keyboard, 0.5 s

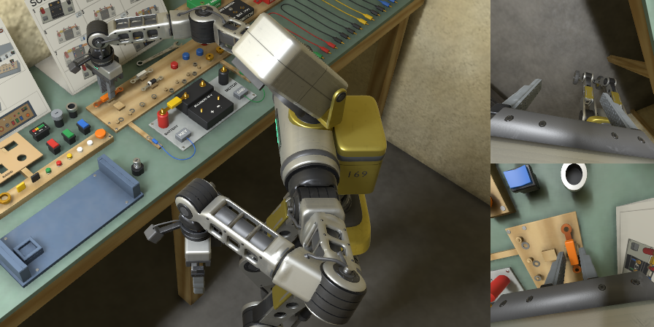R -351 1376 1422, 0 100 0, -74 0 68, 26. L -50 1164 718, 0 100 0, -5 0 100, 110. Base. Camera 2279, 3 76 64, 100 -4 0

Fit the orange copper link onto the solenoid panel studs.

R> f9
